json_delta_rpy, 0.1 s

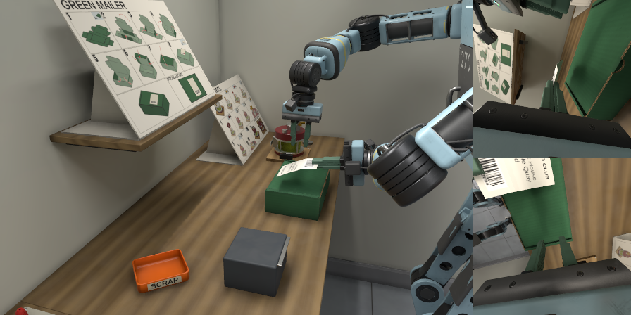R 481 -93 906, 3 0 -100, 100 -3 3, 28. L 412 42 898, 99 -2 -13, -13 -1 -99, 0. Base. Camera 325 967 1286, 30 -88 -38, -95 -32 -2

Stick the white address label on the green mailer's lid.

{"left": {"position": {"x": 3.3, "y": -16.6, "z": -3.6}, "rotation": {"roll": 0.1, "pitch": 0.2, "yaw": -0.2}}}
